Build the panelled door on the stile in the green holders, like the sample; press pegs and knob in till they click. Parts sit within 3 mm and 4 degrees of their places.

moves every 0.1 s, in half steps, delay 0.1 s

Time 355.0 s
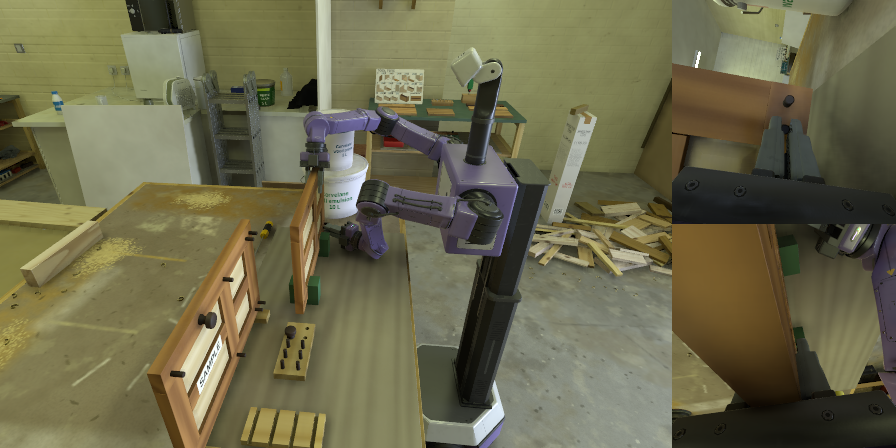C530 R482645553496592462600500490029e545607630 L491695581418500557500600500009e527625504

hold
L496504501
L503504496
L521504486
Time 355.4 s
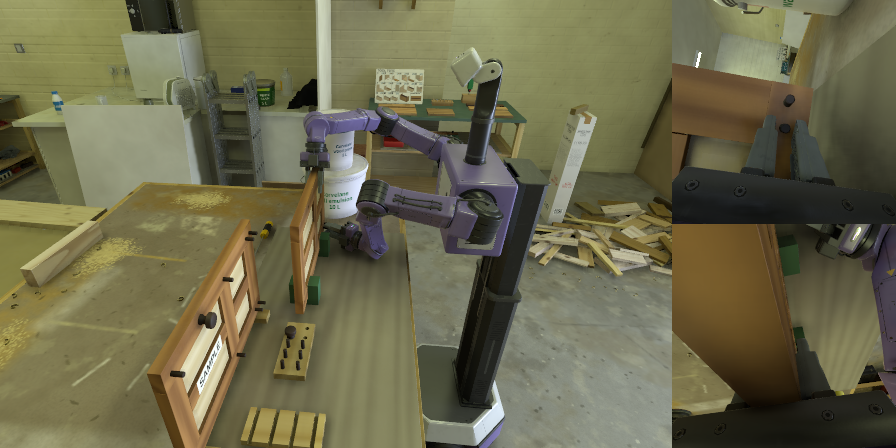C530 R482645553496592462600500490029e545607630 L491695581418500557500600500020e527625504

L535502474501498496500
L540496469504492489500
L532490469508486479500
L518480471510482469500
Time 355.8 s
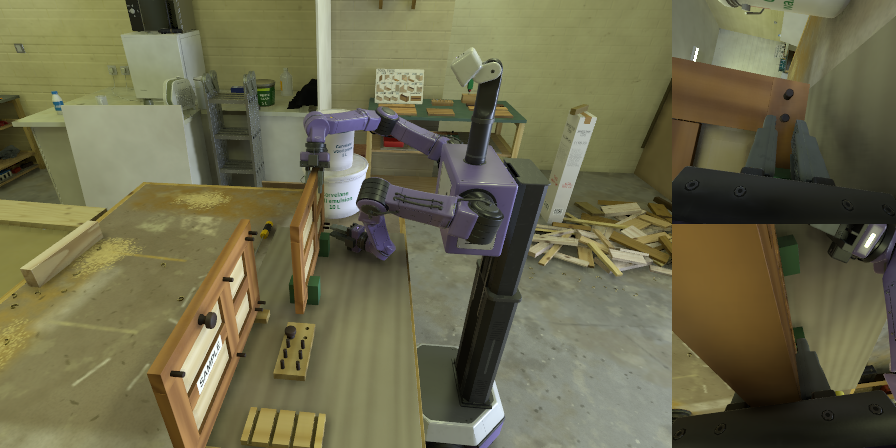C530 R482645553496592462600500490029e545607630 L497695576417502555503600501020e527624504

L505474470511480463500
L500470469513480462500
L496470467513482460503
L495472462515482460500
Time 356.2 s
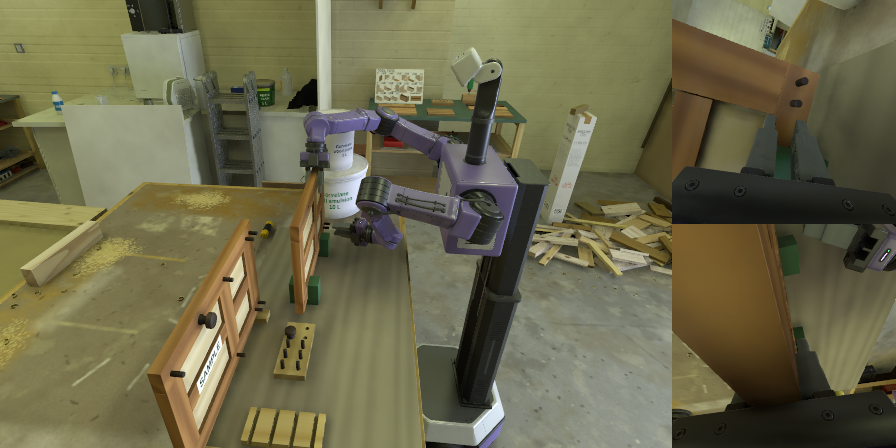C530 R482645553496592462600500490029e545607630 L499690571413516546523597509020e526619496

L493474458515482460500
L492478454515482460500
L493480450517482460500
L492482444517482460500
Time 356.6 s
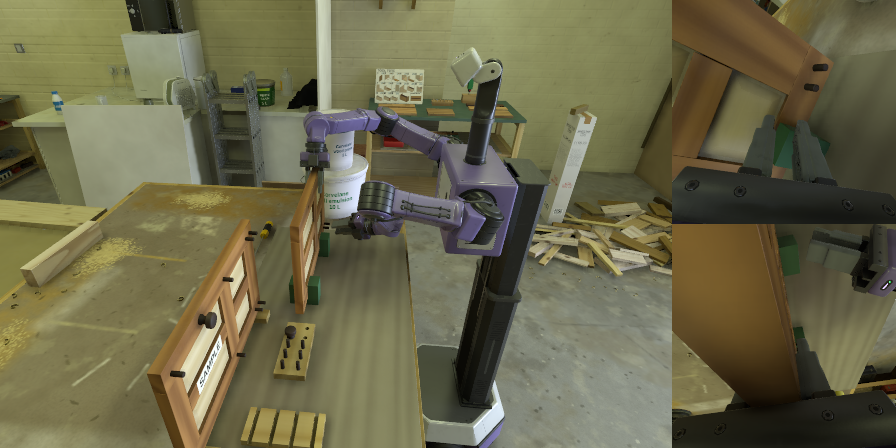C530 R482645553496592462600500490029e545607630 L499686565414531540541589520023e526615482

L493484440519482461500
L494488434519482463500
L495490430519480463500
L493494426519478463500
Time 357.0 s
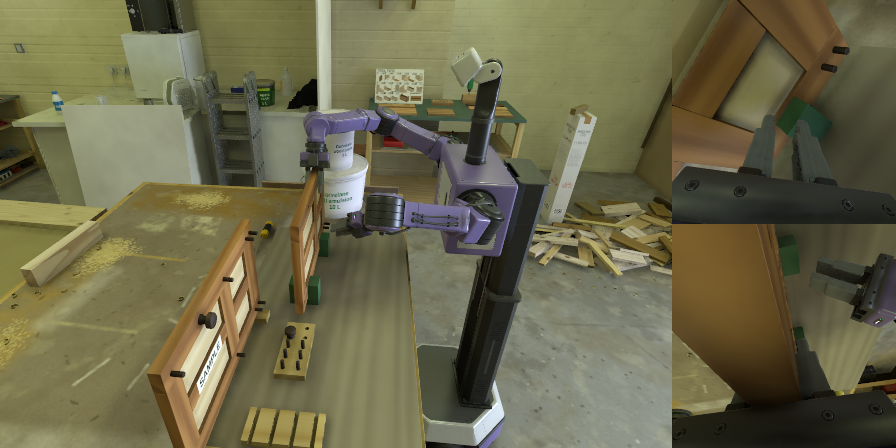C530 R482645553496592462600500490029e545607630 L499683553419548535559573536023e529614465

L494496420519478463500
L495500416521478465500
L496502410521478465500
L495506404521476465500
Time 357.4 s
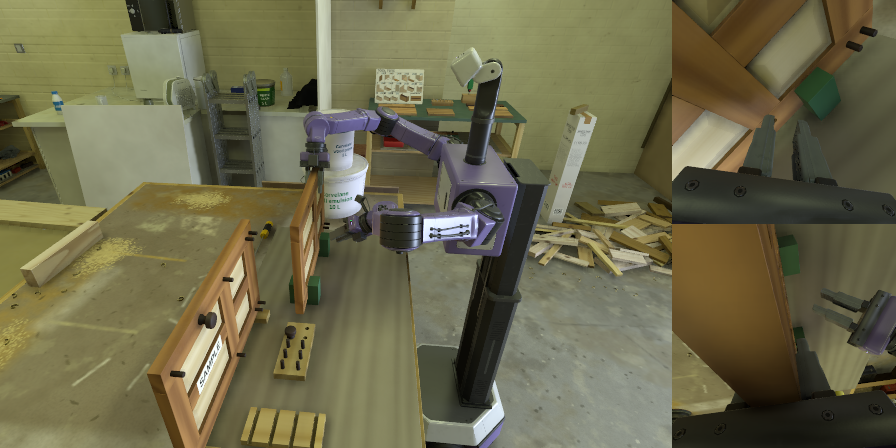C530 R482645553496592462600500490029e545607630 L499681539426560532566554552023e537616447

L496508400521476465500
L495512395518474467500
L496514389518472467500
L495516385518472467500
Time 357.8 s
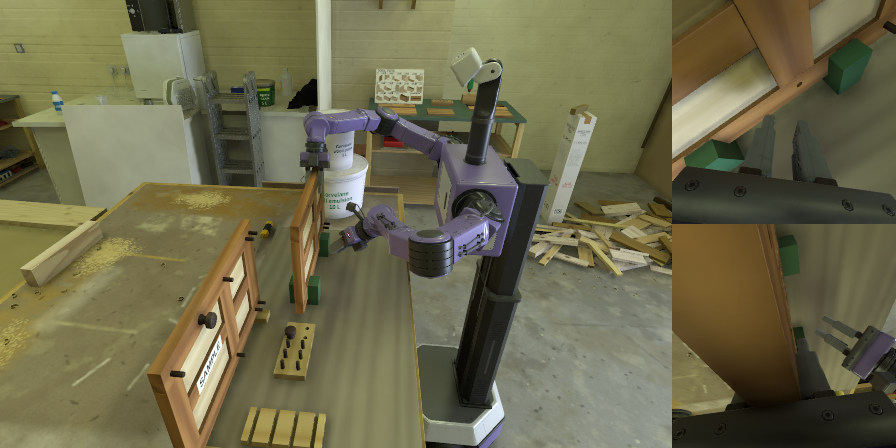C530 R482645553496592462600500490029e545607630 L499682522435570529567534566023e551620429

L495520381516472466500
L494522377514470468500
L491524374512470468500
L489524372512468468500
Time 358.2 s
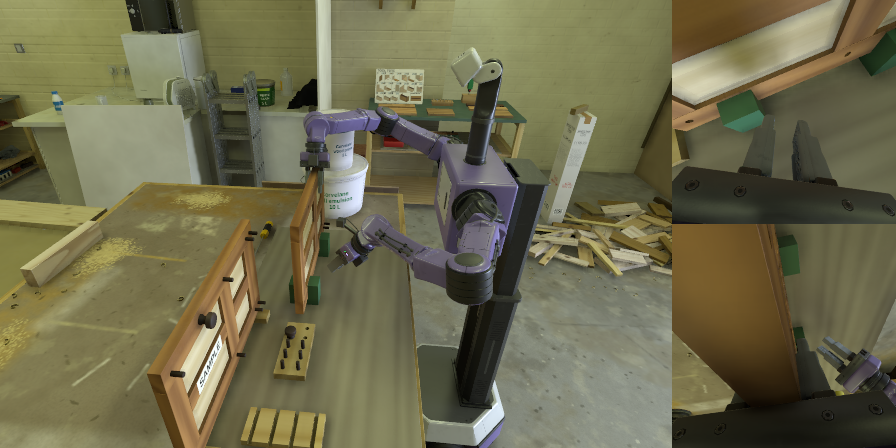C530 R482645553496592462600500490029e545607630 L498685501444579526559515580023e570627417

L487524372510468467500
L485524371506468467500
L483524373502468466500
L478520376498468465500
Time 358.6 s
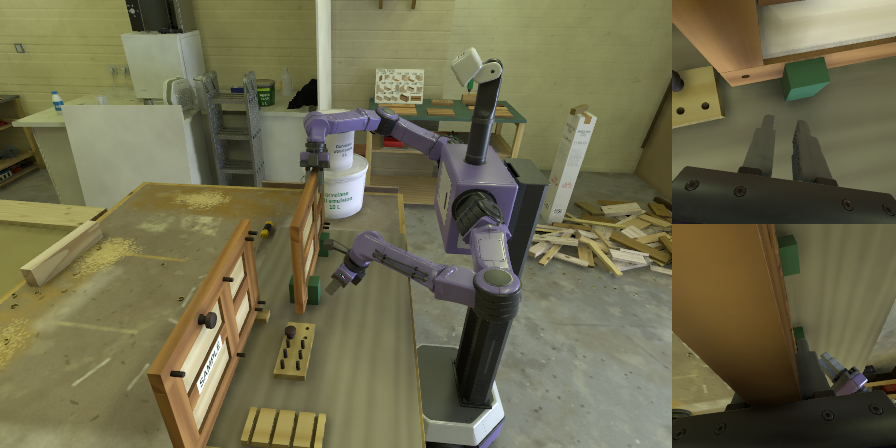C530 R482645553496592462600500490029e545607630 L497689479456587522544500590023e584634413

L473514381497468463500
L465508390493470462500
L457498401489472461500
L448486415484476463500
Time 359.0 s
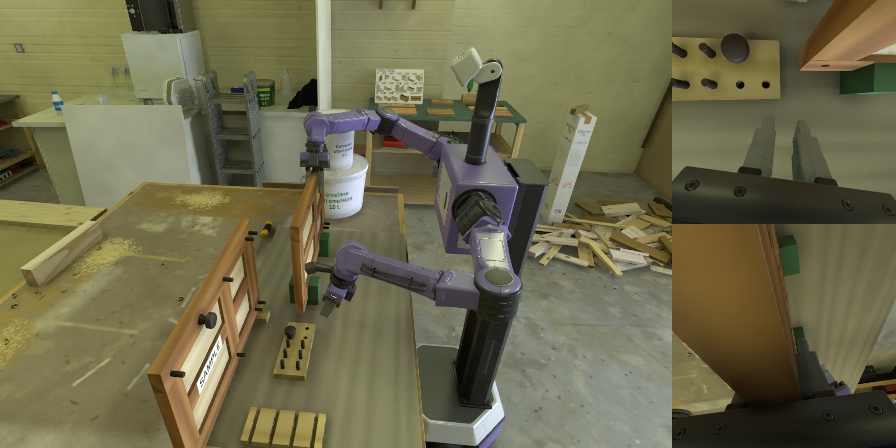C530 R482645553496592462600500490029e545607630 L493691459472595514527493596023e584634413

L442474428483478462500
L436460439482482464500e403446541
L438456448485484469500
L453464455490488478500
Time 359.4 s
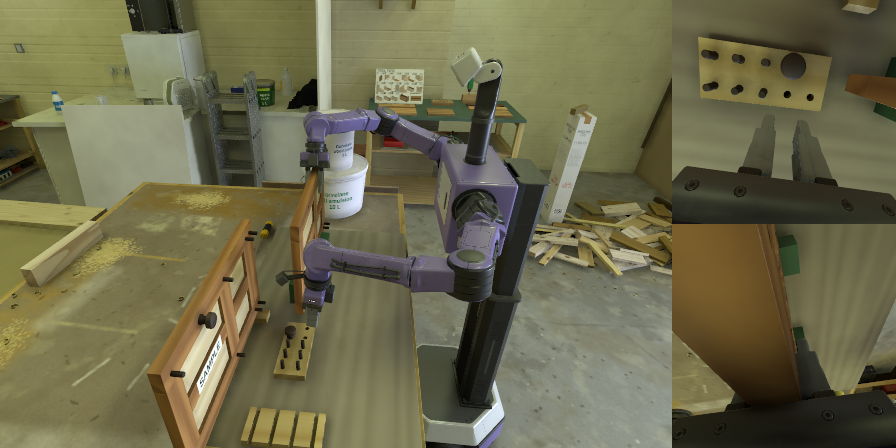C530 R482645553496592462600500490029e545607630 L484686446492600503513498599023e570625417

L470476466494492487500
L484488479497496493500
hold
hold
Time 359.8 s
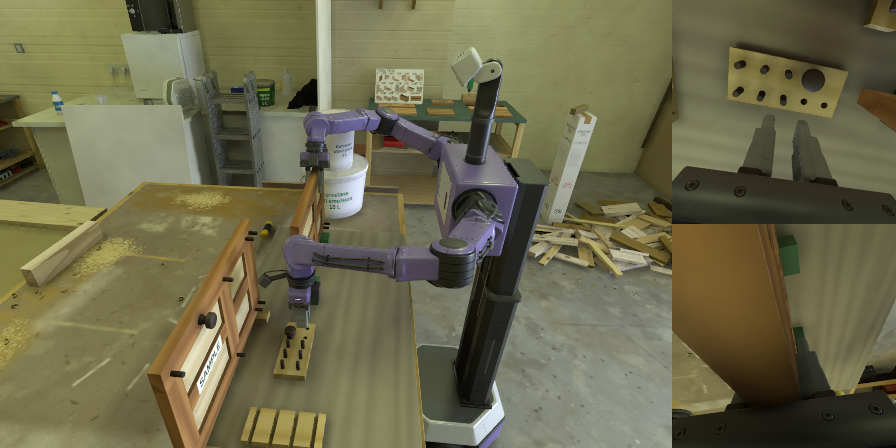C530 R482645553496592462600500490029e545606630 L480682441500600500509500600023e561621422

hold
L492520501500502500500
L490538500
L488564500
L490578500498502500500
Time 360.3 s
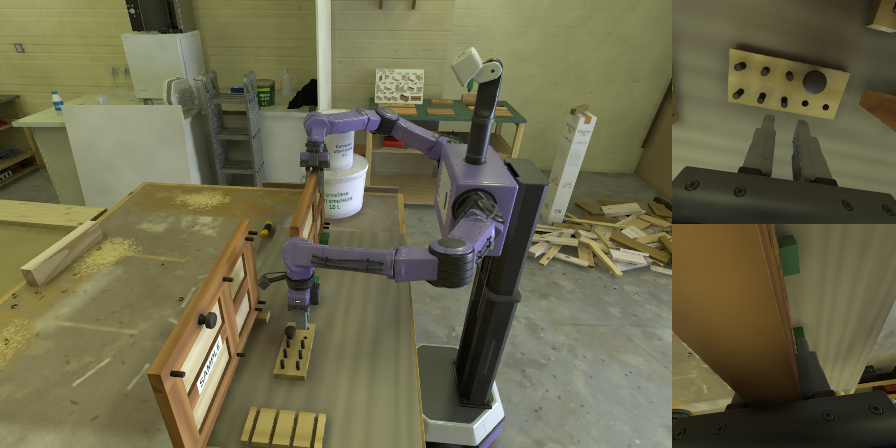C530 R482645553496592462600500490029e545607630 L479684440500600500509500600023e560621423

L492584501
L494578501
L496564501500500500500
L496546501
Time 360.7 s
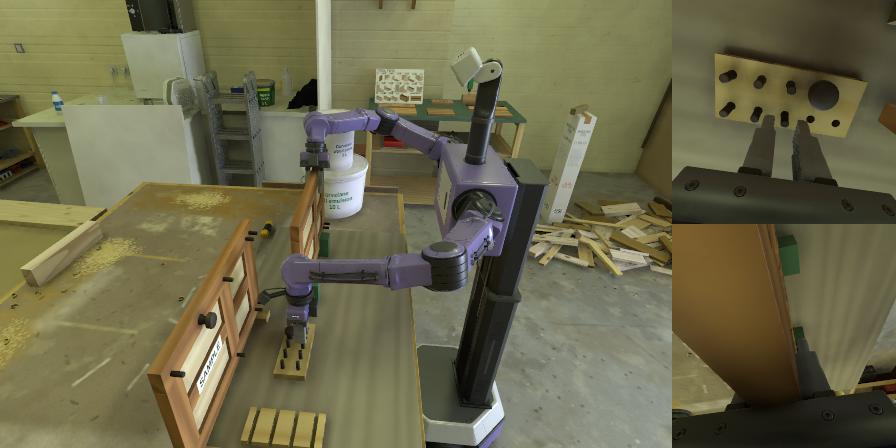C530 R482645553496592462600500490029e545606630 L478695440500600500510500599023e558624424

L496528501
hold
hold
L496504501500500500477
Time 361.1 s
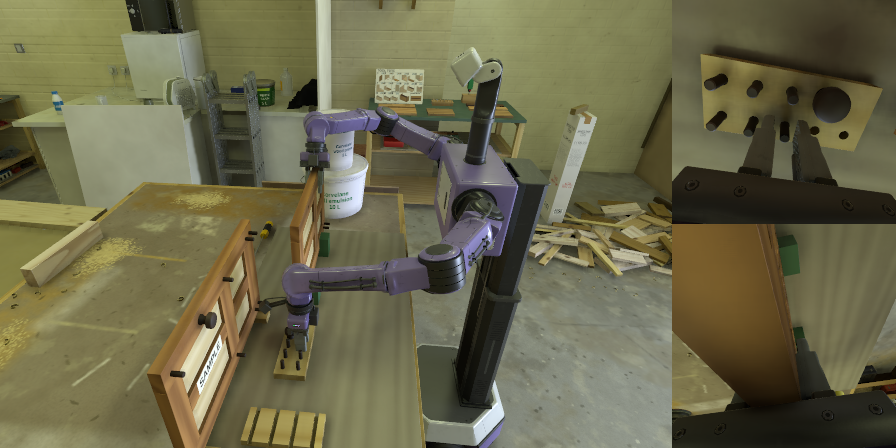C530 R482645553496592462600500490029e545606630 L478703440500600500510500599023e557626424

hold
hold
hold
hold
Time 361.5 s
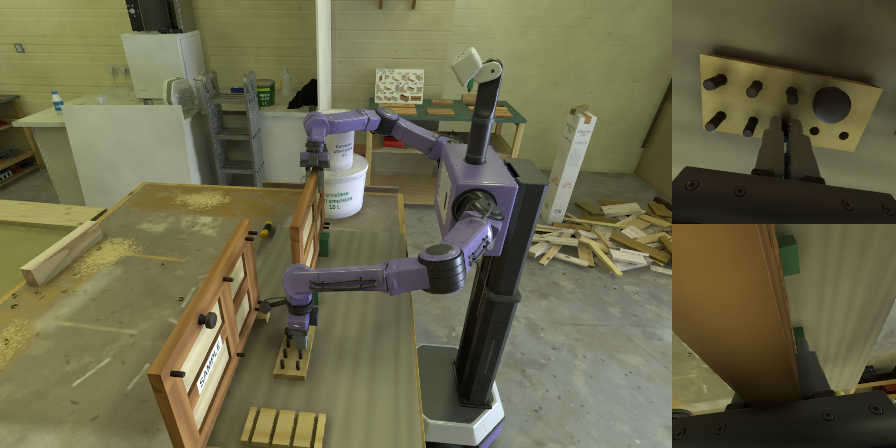C530 R482645553496592462600500490029e545606630 L478703440500600500510500599009e557626424

hold
L496484499
L496464499
L496444501
L497434504
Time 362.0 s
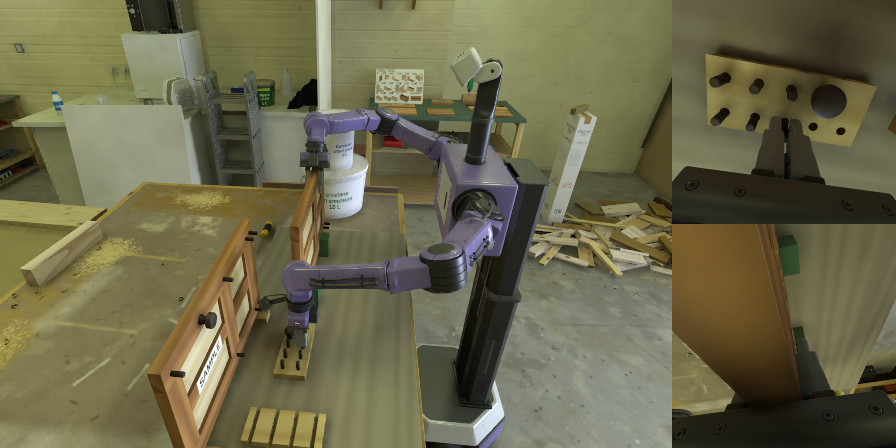C530 R482645553496592462600500490029e545606630 L478699440499600500510500599009e558625424

L508422512499498506500
L524414525497494514500
L538414546494490523500
L549420566493486527500
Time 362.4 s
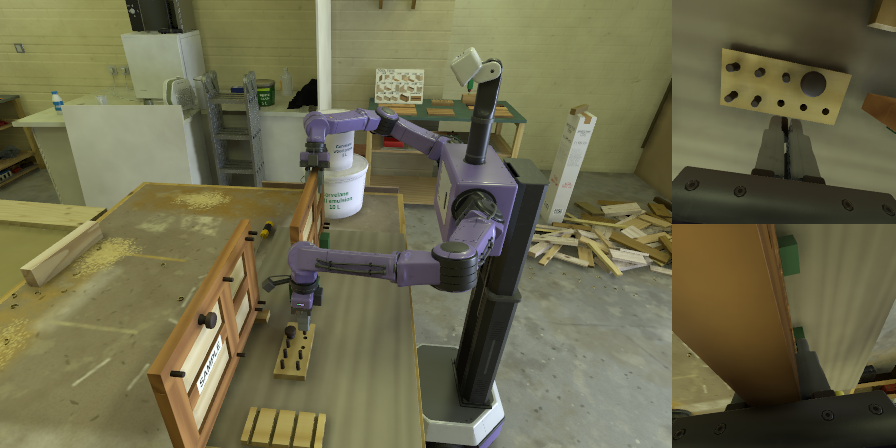C530 R482645553496592462600500490029e545606630 L481685443494600499508502600009e562622421

L549432586492484531500
L545444600492482533500
L534458612495482536500
L525472620497480538500
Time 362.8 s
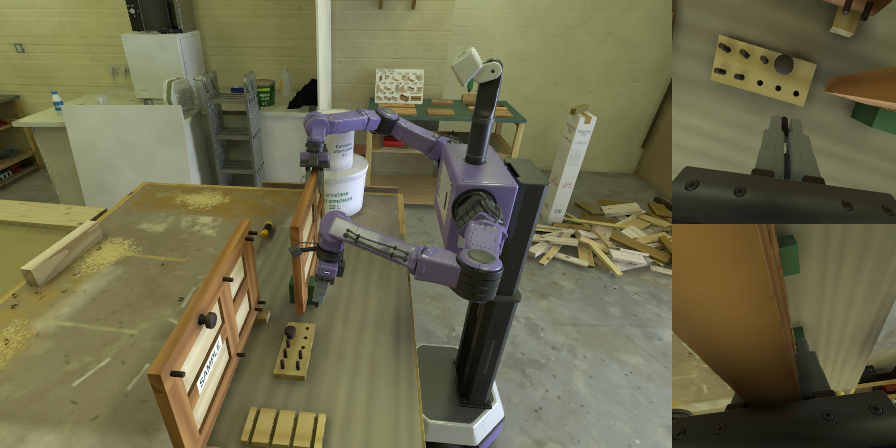C530 R482645553496592462600500490029e545607630 L490673457476597492498507600009e573624416

L516488625503480539500
L507500627507482542500
L501510628511484541500
L495518625513486541500e437482533
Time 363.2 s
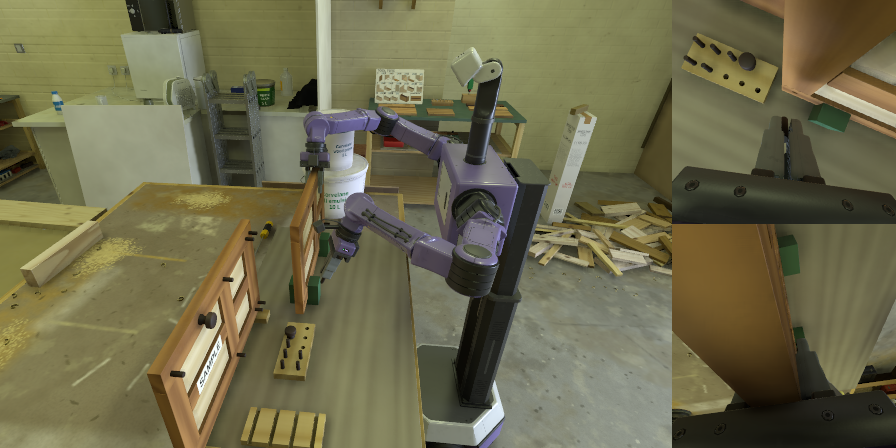C530 R482645553496592462600500490029e545606630 L493671478455588489485505599009e570622417

L492526623515488541500
L491534616517490542500
L490538612519492542500
L491542606521494540500
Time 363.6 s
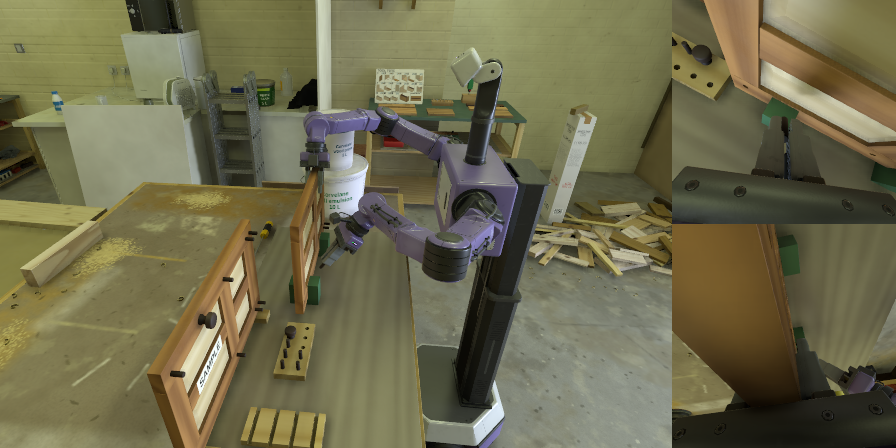C530 R482645553496592462600500490029e545607630 L493675498435575491478492597009e558619424

L494542601521496540500
L495544595521498540500
L498544589519500542500
L501546584519502542500
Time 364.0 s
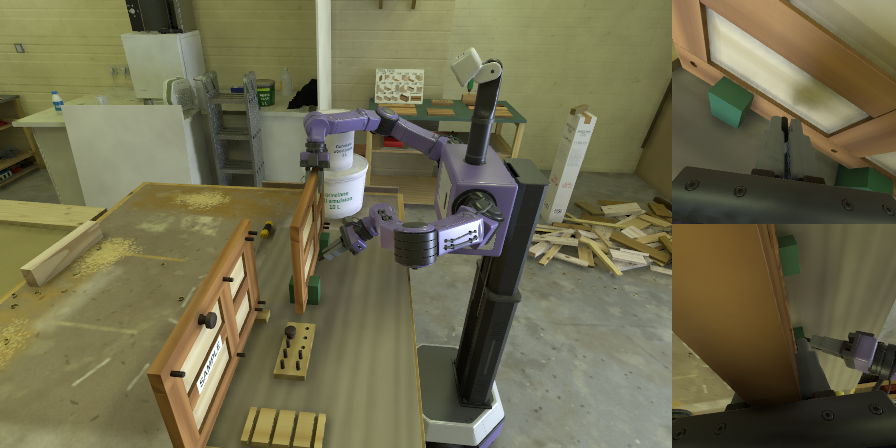C530 R482645553496592462600500490029e545607630 L492681515419558497479476595009e544619436

L506544576519504542500
L511544571519504542500
L515540564519506542500
L518540558516506544500
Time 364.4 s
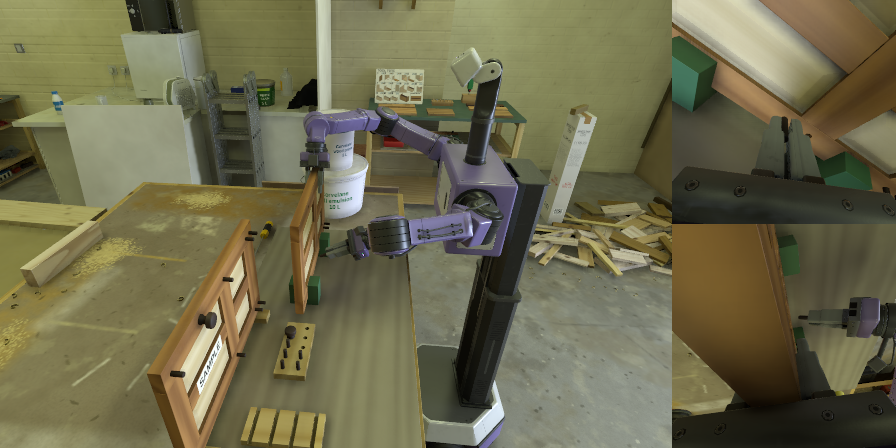C530 R482645553496592462600500490029e545607630 L494689527407536503488462592009e532624453

L519536550514508543500
L516532544512506543500
L504522535512506537500
L489516524511502530500
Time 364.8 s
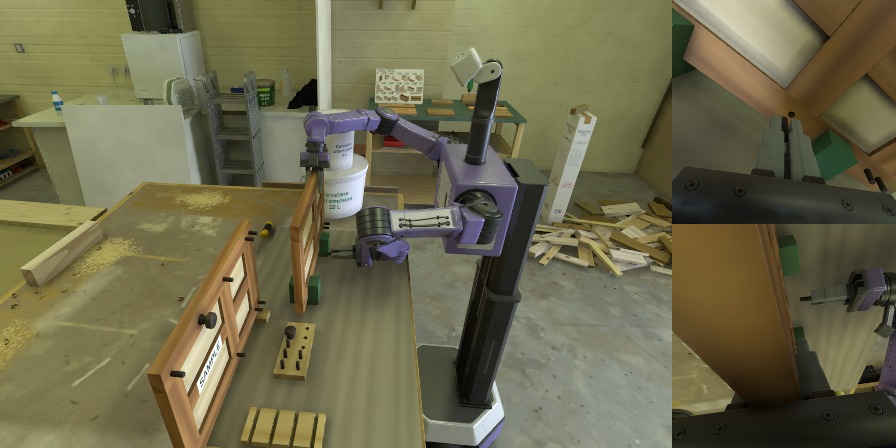C530 R482645553496592462600500490029e545607630 L497694535401514508501454589009e525629474

L471508515
L460506507
L465502504
hold
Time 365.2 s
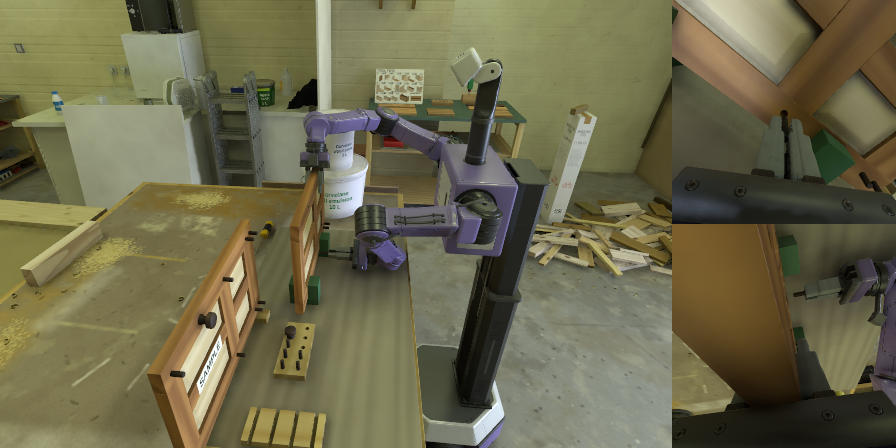C530 R482645553496592462600500490029e545607630 L493695538400500509508450586009e524633483

hold
hold
hold
L496504501500500502500
L494504501502498502500
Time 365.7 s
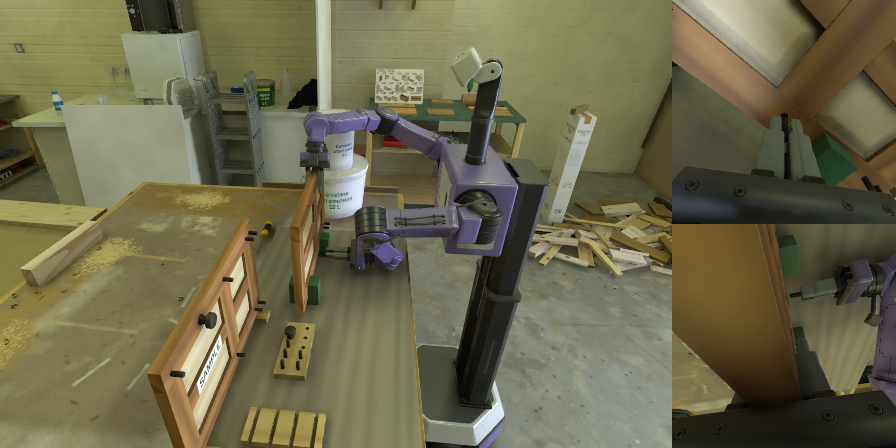C530 R482645553496592462600500490029e545607630 L492695538400500510508450586009e524633481

L489504502
L487502502
L484502501500500500500
L484502501
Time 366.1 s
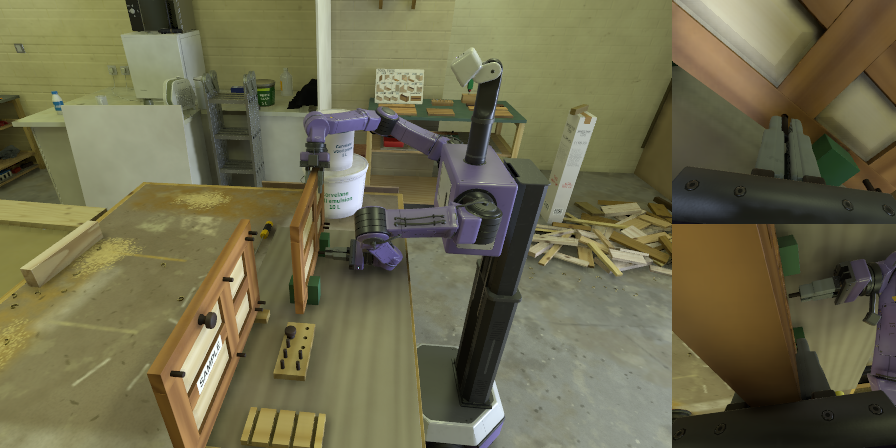C530 R482645553496592462600500490029e545607630 L491695539400499509508450586009e524634482

L486502501
hold
hold
hold
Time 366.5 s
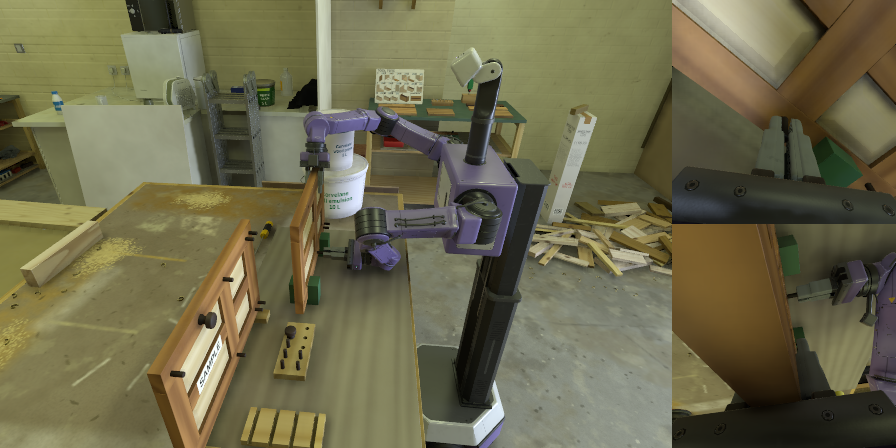C530 R482645553496592462600500490029e545607630 L490695539400499509508450586009e524634481

L494504501
L489504502
L486504501
L484502501
L482502501
L481502503
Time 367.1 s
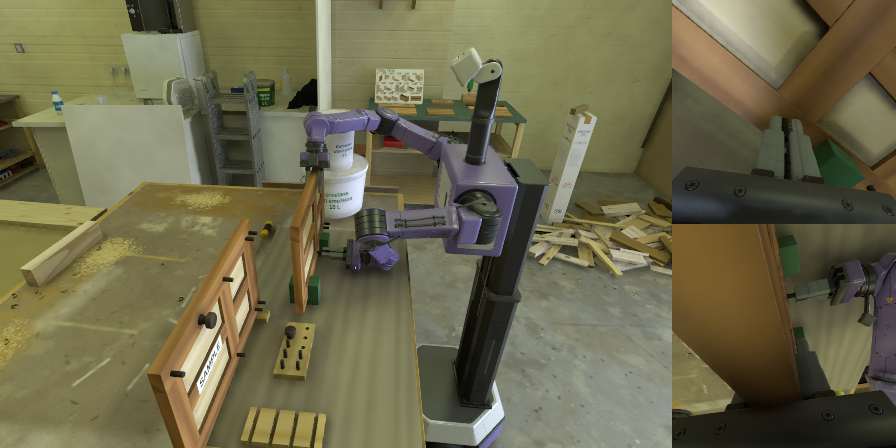C530 R482645553496592462600500490029e545607630 L488695539400499509508450586009e524634480

L481502503
L481504503
L481504503
L481502503
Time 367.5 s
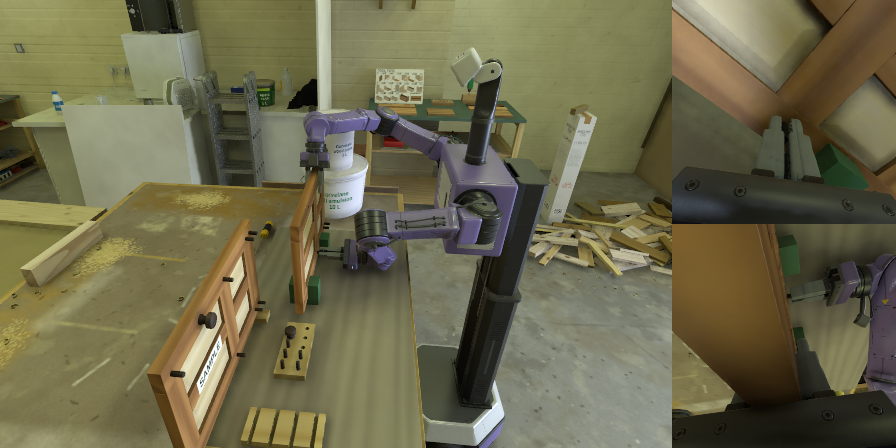C530 R482645553496592462600500490029e545607630 L486695539400499509508450586009e524635479

L477502502
L473502501
R492526501 L494504501
hold
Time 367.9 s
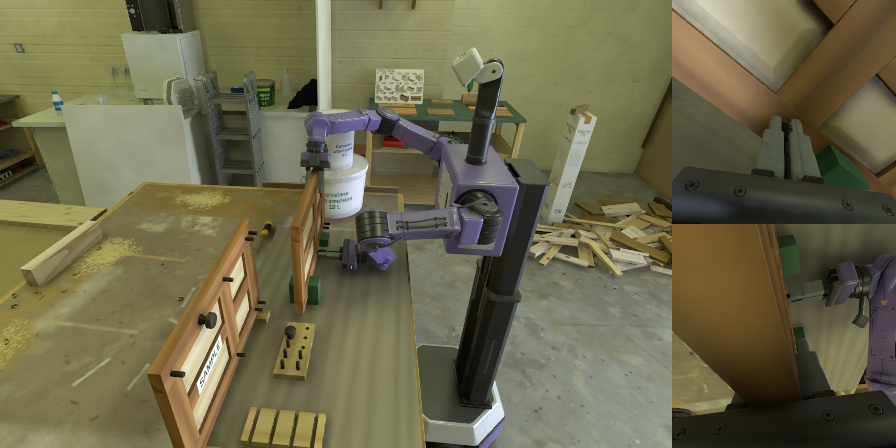C530 R483645553496592462600501490029e545607630 L485695539400499509508450586009e525635479

hold
hold
hold
hold
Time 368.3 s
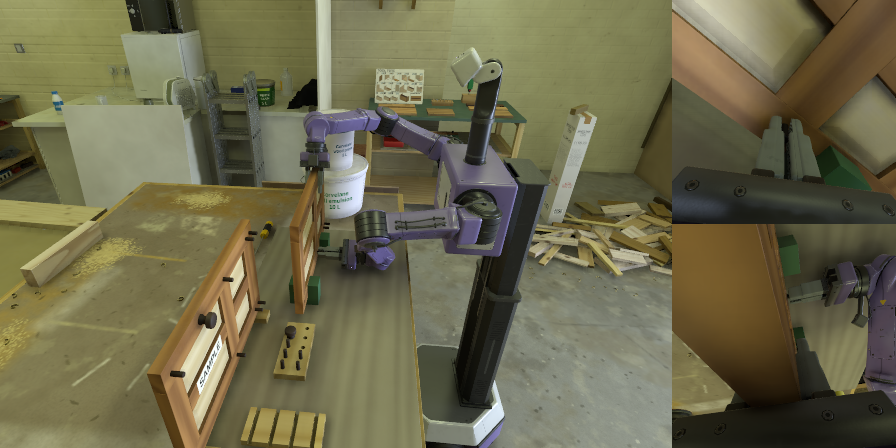C530 R482645553496592462600500490029e545607630 L485695539400498509509450586009e524635479

L498504500
L500502500
L502502500
hold
hold
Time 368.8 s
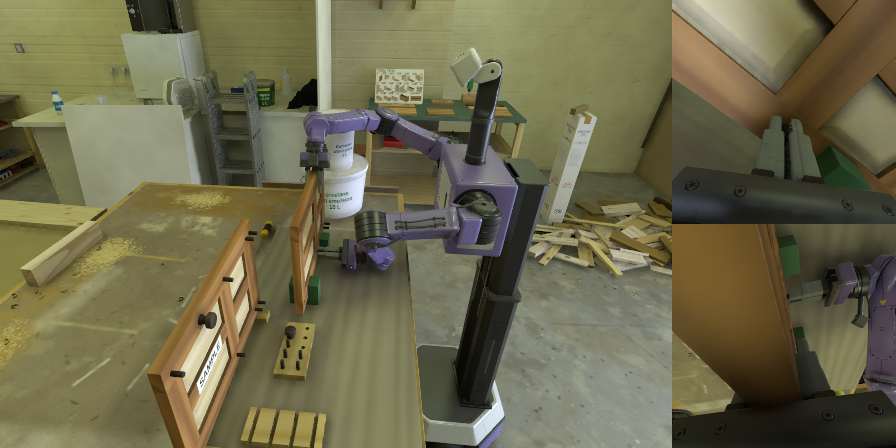C530 R482645553496592462600500490029e545607630 L485695539400499509509450586009e524635479

R496524499
hold
hold
L498502502
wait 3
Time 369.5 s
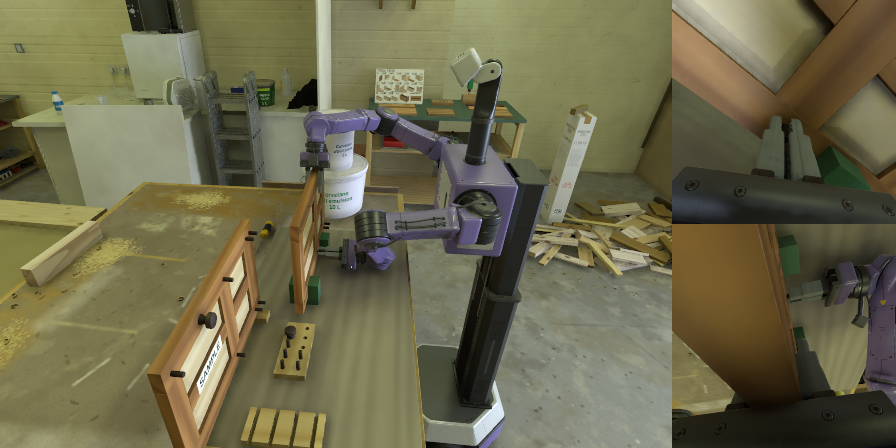C530 R482645553496592462600500490029e545607630 L485695539400499509508450586009e524635479

L496502501
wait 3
L496502501500500500511
hold
hold
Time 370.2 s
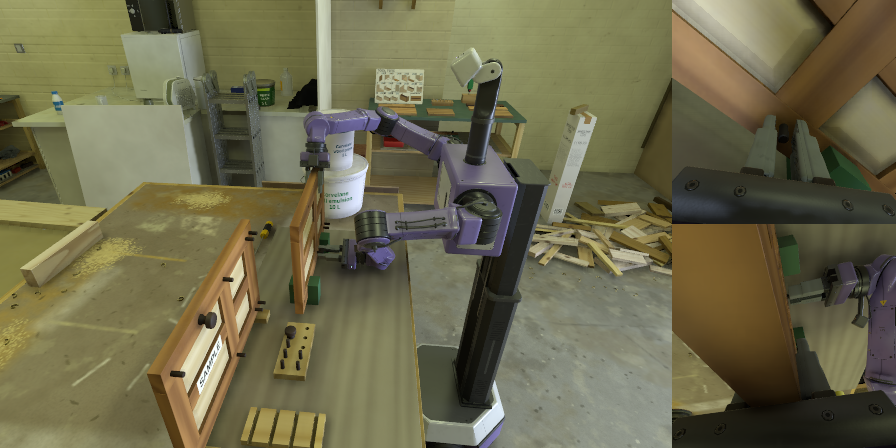C530 R482645553496592462600500490029e545607630 L485695539400499509508450586020e524635479

hold
L502504500
L523504498
L542504495
L548500491499498492500
L541496485499494482500
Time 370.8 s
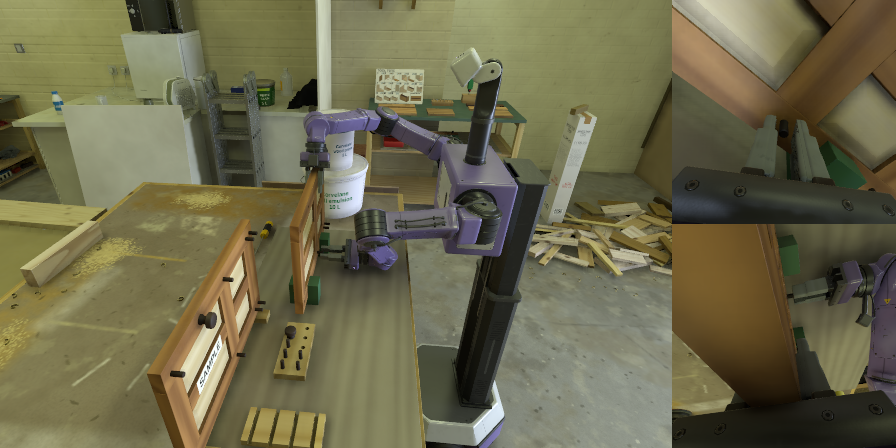C530 R482645553496592462600500490029e545607630 L489695539400499509508450586020e524634480

L519488475501490470500
L501482464503486462503
L487476449502484456500
L481474438502484454500
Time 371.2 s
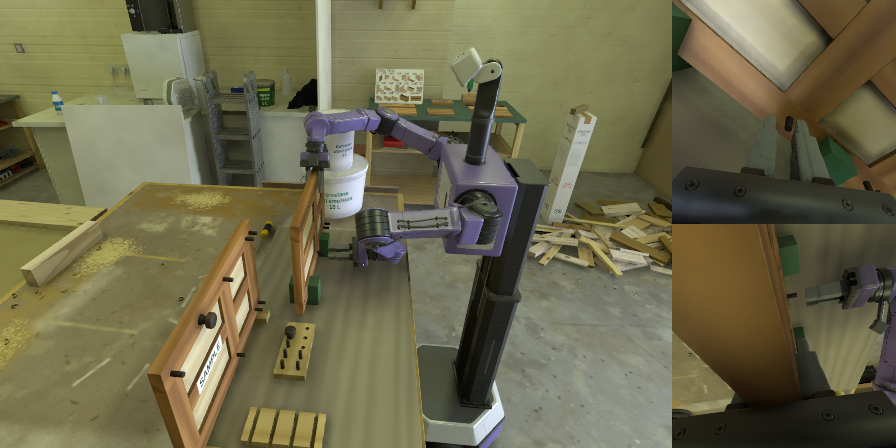C530 R482645553496592462600500490029e545607630 L494693535401513504497449586020e525631474

L478474429500484453500
L478476421500484455500
L479478413498484455500
L481480405498486453500
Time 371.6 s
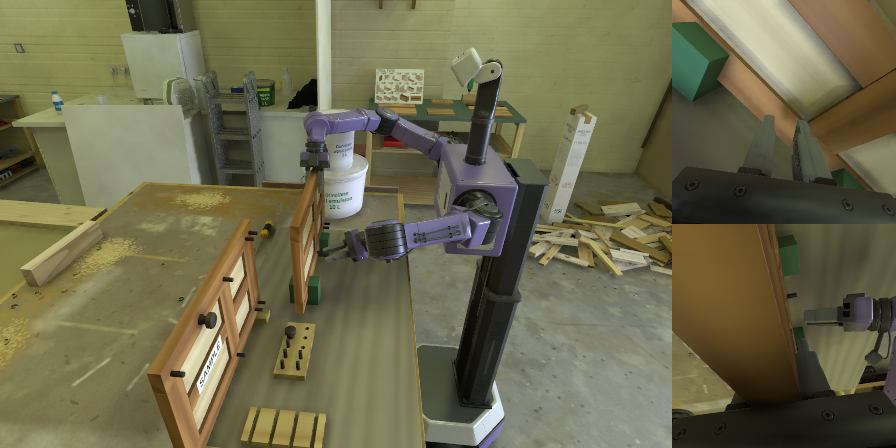C530 R482645553496592462600500490029e545607630 L491689523408539495475452584023e531628453

L482482397500488453500
L485486392500488453500
L487488384501488451500
L488490378499490451500
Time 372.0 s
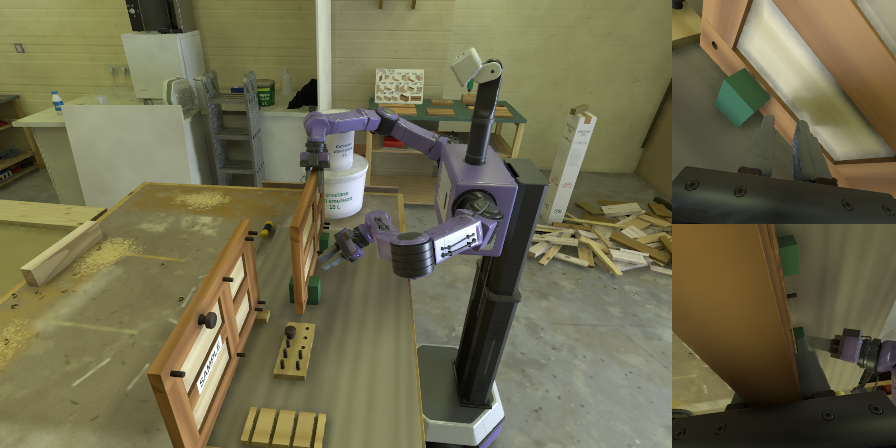C530 R482645553496592462600500490029e545607630 L489685506422562488457462582023e545626434

L489494372501492451500
L492496368501494451500
L490498366503494452500
L490500366505496452500
